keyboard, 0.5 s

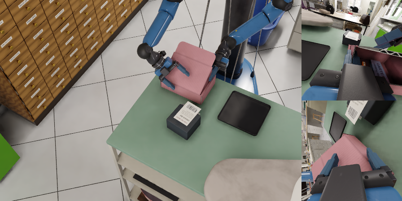R 41 1397 1077, 70 64 -32, -71 65 -27, 90. L 184 1405 1094, -51 15 -85, -86 -4 51, 6. Base. Camera 2324, -6 82 57, 100 7 0

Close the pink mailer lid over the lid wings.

R> d5 f13 w2 L> x6
